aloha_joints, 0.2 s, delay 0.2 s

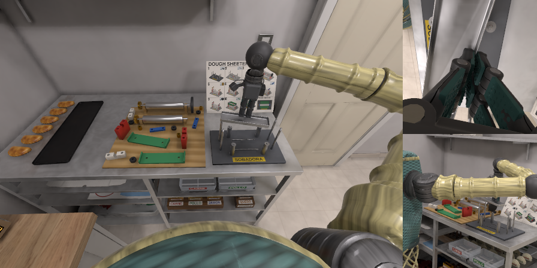R joints 109 74 81 121 -80 -95 -13, 592 -386 1066, -1 1 -100, 86 -50 -2, 2. Torso joints 647. Base. Head -19 45. Camera 127 -28 1498, 66 -23 -71, -32 -95 0
[1.898, 1.290, 1.416, 2.105, -1.393, -1.663, -0.227, 0.02, 0.647, 0.000, 0.000, 0.000, -0.330, 0.791]

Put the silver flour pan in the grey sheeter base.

[1.852, 1.344, 1.371, 2.108, -1.461, -1.610, -0.495, 0.00, 0.646, 0.000, 0.000, 0.000, -0.330, 0.791]
